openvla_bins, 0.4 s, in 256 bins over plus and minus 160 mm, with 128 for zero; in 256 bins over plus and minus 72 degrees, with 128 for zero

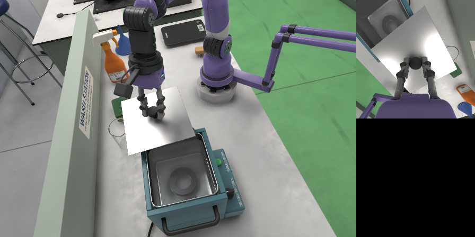R -59 -17 520, 4 77 64, -95 -16 26, 26. Camera 1454, -12 -60 -79

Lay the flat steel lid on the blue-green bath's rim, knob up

157 182 84 128 131 132 1
